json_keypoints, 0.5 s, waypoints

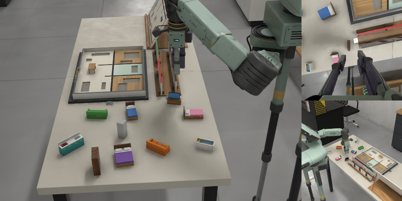R 542 15 150, -1 -1 -100, -21 -98 1, 33. Camera 661 1231 838, -1 -83 -56, -100 4 -3
{"arm": {"points": [542.6, 15.5, 269.9, 547.5, 40.4, 149.7, 536.4, -11.1, 150.2]}}

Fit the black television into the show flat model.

{"arm": {"points": [557.8, 29.9, 246.6, 564.4, 55.2, 126.5, 551.6, 4.1, 126.6]}}
